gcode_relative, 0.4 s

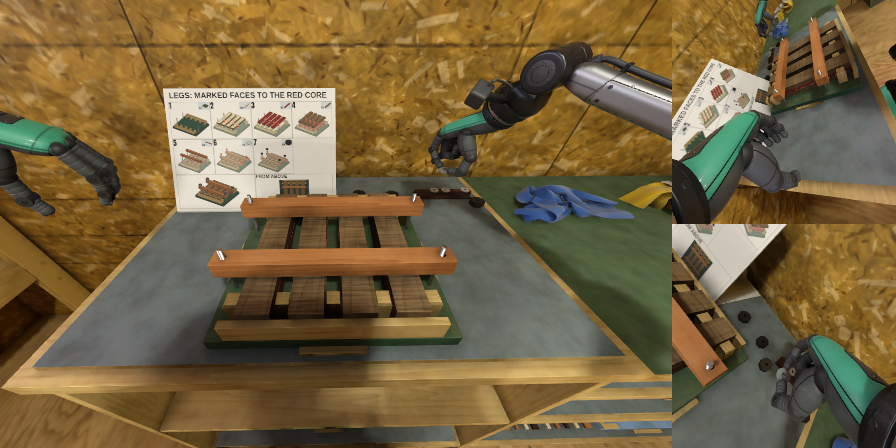R 644 -238 522, 1 0 -100, 93 38 1, 9, tips 18 30 106, 18 63 108, 6 44 65, -10 42 58, -22 41 52. L 474 390 558, 0 0 -100, -44 90 0, 55, tips 15 -12 124, 21 -82 126, 4 -81 125, -13 -82 122, -28 -84 109. Base. Head 0 26. Camera 190 0 741, 78 0 -63, 0 -100 0

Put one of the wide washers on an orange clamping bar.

T1 G91 G1 X-42.1 Y48.5 Z6.4 A-0.2 B0.3 C15.8 S4.8
T2 G91 G1 X0.0 Y0.0 Z0.0 A0.0 B0.0 C0.0 S54.5
